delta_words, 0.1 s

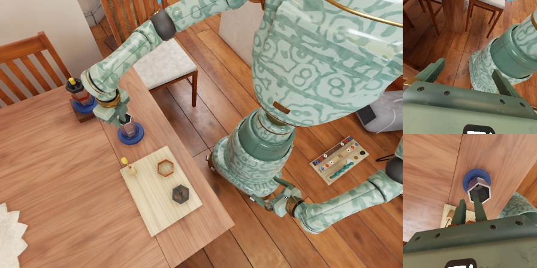R -253 665 404, -3 100 0, 44 2 90, 19. L 300 843 220, -45 64 62, 81 0 59, 110. Base. Camera 1544, 5 88 48, 100 -5 0

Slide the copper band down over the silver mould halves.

R right 25 up 11 near 17 ccw 8 tipleft 8 L right 0 B500500500
